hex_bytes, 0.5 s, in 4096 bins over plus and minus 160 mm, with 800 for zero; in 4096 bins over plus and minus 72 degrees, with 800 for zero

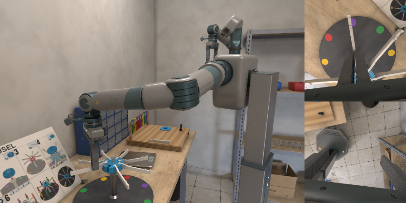R 467 23 1646, 0 100 0, 63 0 78, 128. L -226 406 743, 0 100 0, -50 0 87, 5. Base. Camera 571, 0 19 98, 100 0 0

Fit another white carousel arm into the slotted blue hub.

8008008008008008000007F67FB841800800800FFE800800800
